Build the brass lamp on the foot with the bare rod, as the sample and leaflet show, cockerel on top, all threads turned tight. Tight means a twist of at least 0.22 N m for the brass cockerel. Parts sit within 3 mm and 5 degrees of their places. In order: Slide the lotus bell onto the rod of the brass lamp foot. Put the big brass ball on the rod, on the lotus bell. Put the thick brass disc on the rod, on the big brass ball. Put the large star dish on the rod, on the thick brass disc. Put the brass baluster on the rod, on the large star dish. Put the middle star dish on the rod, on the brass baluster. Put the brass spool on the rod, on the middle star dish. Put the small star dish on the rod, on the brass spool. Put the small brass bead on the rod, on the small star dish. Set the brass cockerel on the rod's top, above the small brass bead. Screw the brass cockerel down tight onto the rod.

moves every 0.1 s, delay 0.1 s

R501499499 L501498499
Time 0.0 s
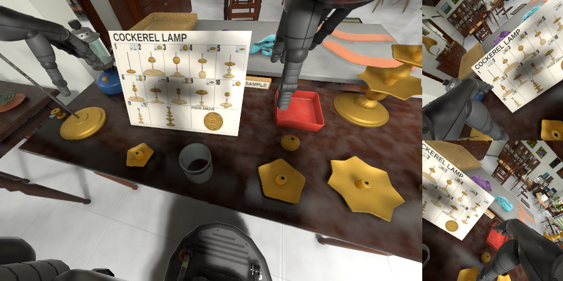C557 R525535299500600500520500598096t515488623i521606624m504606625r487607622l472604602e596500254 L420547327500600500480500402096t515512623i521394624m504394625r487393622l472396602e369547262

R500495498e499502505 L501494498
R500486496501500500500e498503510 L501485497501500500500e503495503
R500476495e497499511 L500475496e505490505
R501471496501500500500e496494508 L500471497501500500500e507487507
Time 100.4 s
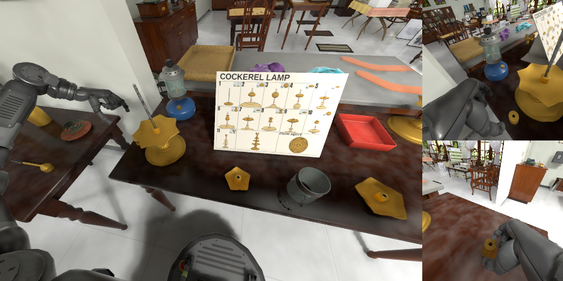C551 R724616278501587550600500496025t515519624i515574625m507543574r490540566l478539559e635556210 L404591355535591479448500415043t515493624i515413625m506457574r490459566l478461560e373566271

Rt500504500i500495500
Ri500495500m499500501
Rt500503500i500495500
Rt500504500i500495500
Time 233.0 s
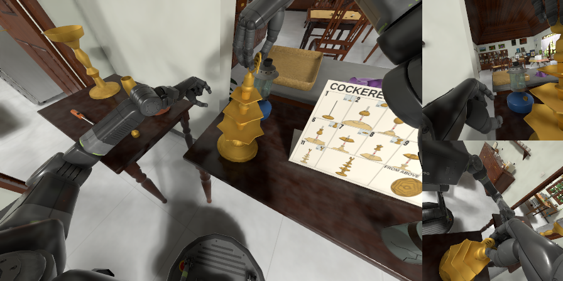C551 R525540339500600500405500469006t517537624i523556625m504559625r488557621l473554609e571524285 L493582365567571521473550418024t515481625i515426626m506457574r490459566l479461559e396587289

R500499498500522500500e528500492
R499499498500525501500
R499500498500526501500
R499500499500526500500
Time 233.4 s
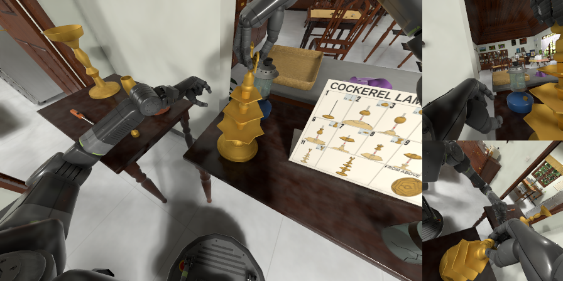C551 R524540338501600500400501491006t517537624i525555625m503559625r488558621l473554609e581524282 L493581365567571521473550418024t515481625i515426626m506457574r490459566l479461559e396587289

R499500499500526500500e520494488
R499500499500527500500
R499500499500527500500
R499499499500527500500
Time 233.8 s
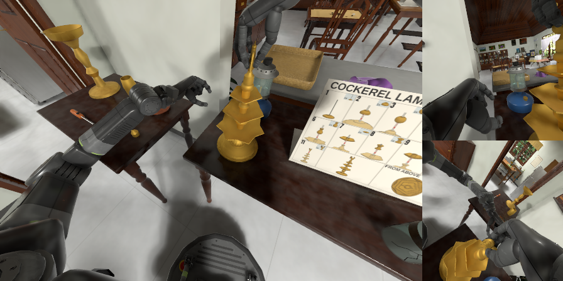C551 R523539338500600500403500526006t517536624i525555625m503559625r488558621l473554609e589522277 L493581365567571521473550418024t515481625i515426626m506457574r490459566l479461559e396587289

R500499500500527501500
R500499500500527501500e507484487
R500500500500526500500t500531485i495482492m501488494
R500499500500526500500
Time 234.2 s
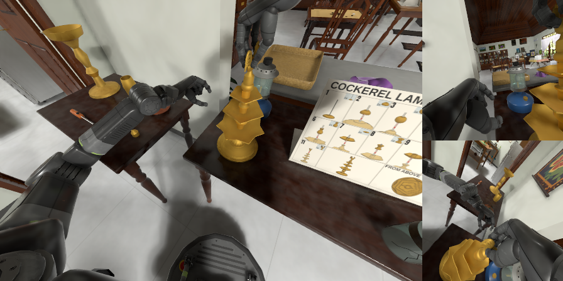C551 R522539339500600500422500562006t517537624i525555625m503559625r488558621l473554609e593517273 L493581365567571521473550418024t515481625i515426626m506457574r490459566l479461559e396587289

R500499500500527500500
R500500500500527500500
R500500500500527500500
R501500500500526500500
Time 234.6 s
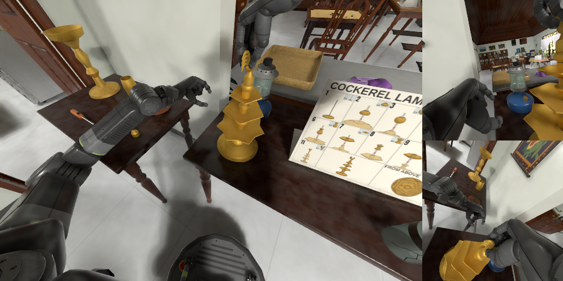C551 R522540340500600500448500585005t516536624i527553625m504559625r488560621l473554609e592511269 L493581365567571521473550418024t515481625i515426626m506457574r490459566l479461559e396587289

R501500500500524500500e487482494
R501500500500522499500
R501500500500517499500
R501500499500513500500t502532485i492483491m501487494r501494498
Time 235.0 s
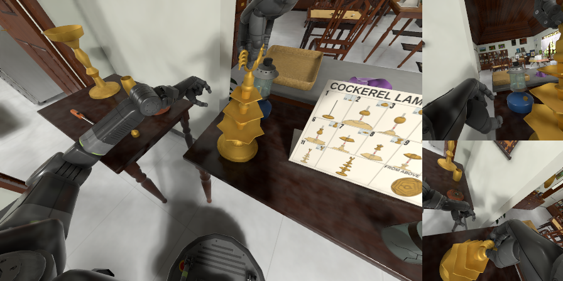C551 R521540340500600500478500598005t516536624i527553625m504560625r488560622l473554609e588504267 L493581365567571521473550418024t515481625i515426626m506457574r490459566l479461559e396587289

R502500499500509500500
hold
hold
R502500498500503500500
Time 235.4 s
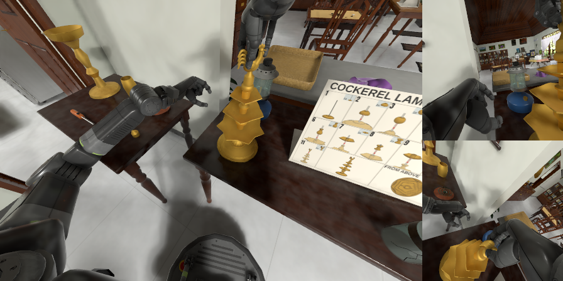C551 R521540341500600500491500600006t516536624i526553625m504559625r488560622l473554609e585502266 L493581365567571521473550418024t515481625i515426626m506457574r490459566l479461559e396587289

R502500499500507500500
R502500499500513500500t503532484i493482491
R502500500500517500500
R502500500500520500500
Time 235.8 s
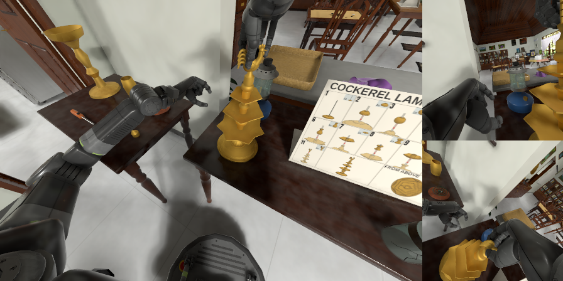C551 R521540341500600500500500600006t516536624i525553625m504559625r488560621l473554609e584501266 L493581365567571521473550418024t515481625i515426626m506457574r490459566l479461559e396587289

R502500500500522500500i497483492e478490500
R502500500500523499500
R503500500500524499500i499485493
R504500499499524499500i501486494
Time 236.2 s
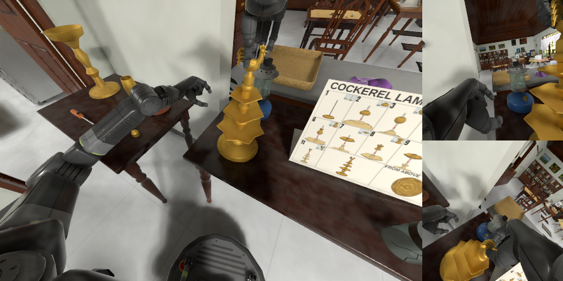C551 R521540342499600501524500597006t515536624i520555625m504559625r488559621l473554609e576497266 L493581365567571521473550418024t515481625i515426626m506457574r490459566l479461559e396587289

R504500498499524500500
R503500499499521500500i499484493
R503500498500518500500
R503500498500515500500e482498502
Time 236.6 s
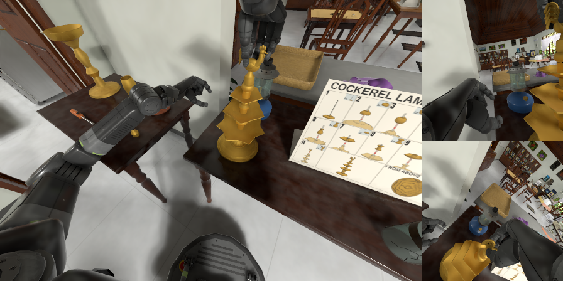C551 R522540342500600500555500583006t515536624i520555625m504559625r488558621l473554609e568496267 L493581365567571521473550418024t515481625i515426626m506457574r490459566l479461559e396587289

R503500497500512499500
R502500497499507499500
hold
hold
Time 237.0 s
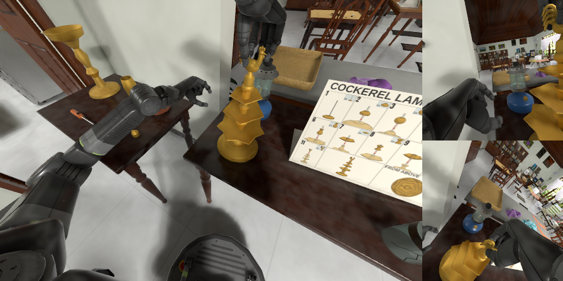C551 R522540343500600501568499574006t516536624i522554625m505559625r488559621l473554609e563495268 L493581365567571521473550418024t515481625i515426626m506457574r490459566l479461559e396587289

hold
Rt502517494i498492497m500493497r500497499
Rt499500500i500499500m500499500r500499500
Rt500499500i500501500m500501500r500501500l500501500
Rt500499500i501502500m500502500r500502500l500502500
R501500497t500499500i500502500m500502500r500503500l500503500
